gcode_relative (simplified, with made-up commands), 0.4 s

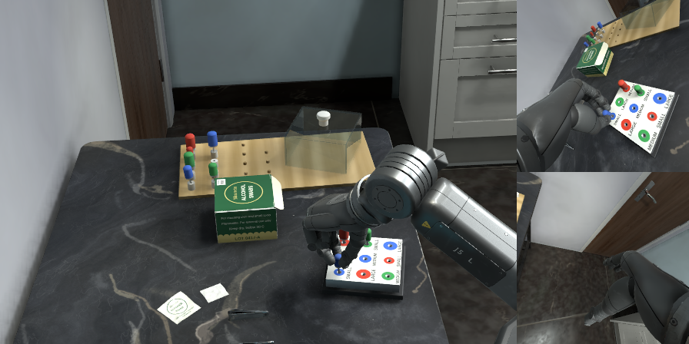R 565 -148 236, 0 0 -100, 100 0 0, 96, tips 15 -12 123, 21 106 124, 4 106 125, -13 107 122, -28 104 102. L 418 499 58, 4 -2 -100, -95 31 -5, 4, tips 15 -37 124, 24 -57 125, 6 -55 125, -10 -43 56, -22 -42 51. Camera 63 1330 796, 42 -73 -55, -88 -47 -5

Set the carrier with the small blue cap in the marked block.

T2 G91 G1 X0.4 Y0.0 Z-1.3 A0.0 B0.0 C0.0 S9.2
T2 M100 (thumb) 0.2 6.6 1.3
T2 M100 (index) 1.1 -6.3 1.1
T2 M100 (middle) 0.0 -4.5 0.5
